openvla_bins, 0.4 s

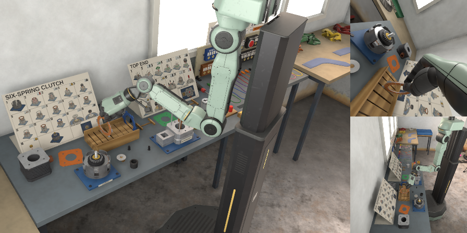R -317 12 1703, -43 48 76, -78 22 -58, 0, tips 19 44 149, 23 60 150, 8 54 76, -14 51 68. Base. Camera 1178, 8 -81 -58

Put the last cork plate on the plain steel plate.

130 109 89 152 132 110 0 128 128 128 128 128 128 128 128 128 128 128 128 128 128 128
